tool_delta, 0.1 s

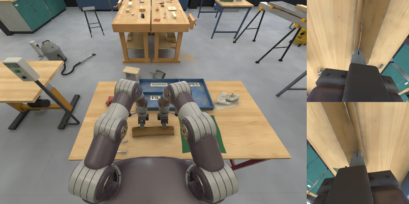R 81 827 414, 6 97 -25, -2 25 97, 2. L -83 824 409, -5 96 -26, 1 -26 -97, 2. Base. Head 0 52. Camera 1669, 0 79 61, 100 0 0

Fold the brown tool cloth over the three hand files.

R500511499500500500498 L500489499500500500503 B500500500
